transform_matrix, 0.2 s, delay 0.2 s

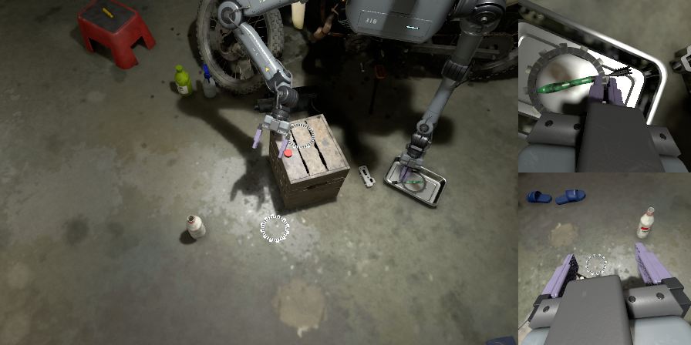R 455 -332 440, 80 -14 -58, -17 -98 0, 94. L 222 303 30, 58 -7 -81, -11 -99 0, 10. Base. Camera 1122 -207 1613, -43 -10 -90, -23 97 0
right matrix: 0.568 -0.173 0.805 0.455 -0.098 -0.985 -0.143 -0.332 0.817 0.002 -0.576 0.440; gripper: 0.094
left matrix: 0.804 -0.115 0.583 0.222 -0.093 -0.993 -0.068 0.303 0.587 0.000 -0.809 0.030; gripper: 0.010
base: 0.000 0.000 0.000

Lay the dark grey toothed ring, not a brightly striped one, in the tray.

right matrix: 0.568 -0.173 0.805 0.455 -0.098 -0.985 -0.143 -0.332 0.817 0.003 -0.576 0.440
left matrix: 0.803 -0.115 0.585 0.221 -0.094 -0.993 -0.066 0.303 0.588 -0.002 -0.809 0.027; gripper: 0.000
